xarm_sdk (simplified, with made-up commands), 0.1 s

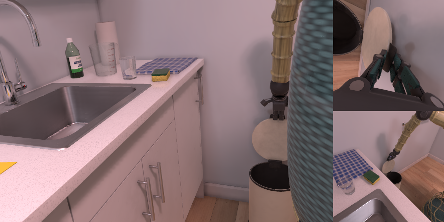R 806 -530 617, 37 -38 -85, 60 -60 53, 21. Camera -193 500 1209, 86 -36 -36, -41 -91 -9
arm.set_servo_cartesian([805.9, -529.7, 617.1, 148.0, 0.4, 44.4])
arm.set_gripper_position(158)

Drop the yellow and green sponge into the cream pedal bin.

arm.set_servo_cartesian([803.4, -527.2, 622.3, 147.9, 0.4, 44.4])
